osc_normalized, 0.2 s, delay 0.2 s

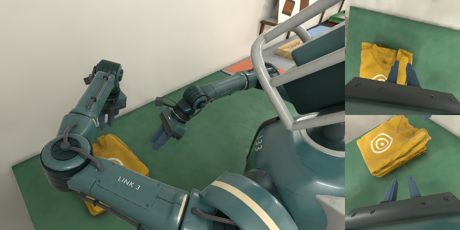R 451 96 77, 25 62 -74, 93 -37 0, 26. L 582 200 134, 21 14 -97, 3 -99 -14, 20. Base. Camera -24 410 638, 61 -50 -62, -65 -76 -1

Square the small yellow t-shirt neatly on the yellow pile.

[0.001, 0.000, 0.000, 0.001, 0.020, 0.000, 0.43, 0.001, 0.009, -0.005, -0.010, 0.009, 0.013, 0.52, 0.000, 0.000, 0.000]
